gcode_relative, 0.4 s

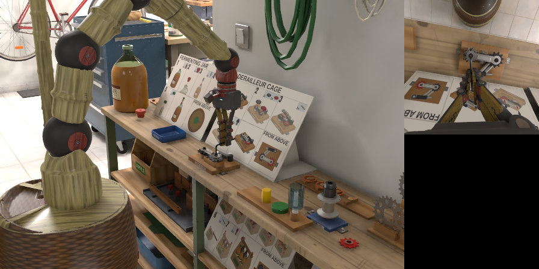R 535 265 93, 0 -1 -100, -54 84 -1, 3. Base. Camera 155 -1301 708, 17 92 -35, 98 -19 -1

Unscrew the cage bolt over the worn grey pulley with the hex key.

G91 G1 X-30.3 Y18.5 Z1.0 A0.0 B0.0 C40.8 S0.0
